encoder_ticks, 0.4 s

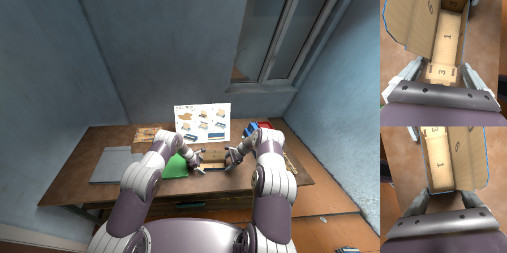R joints 15 63 12 73 34 45 43, 515 -222 45, -3 42 -91, 100 7 1, 77. L joints -17 65 17 73 70 33 47, 505 -64 22, 4 -55 -84, -100 -6 0, 94. Torso joints 782. Base. Camera 26 1 843, 72 2 -69, 3 -100 0
2224,2770,2189,2875,2437,2564,2536,77,1858,2790,2238,2876,2847,2423,2582,94,782,0,0,2048

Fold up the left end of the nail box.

2223,2772,2188,2874,2434,2564,2540,75,1808,2808,2121,2936,2454,2344,2988,94,782,0,0,2048
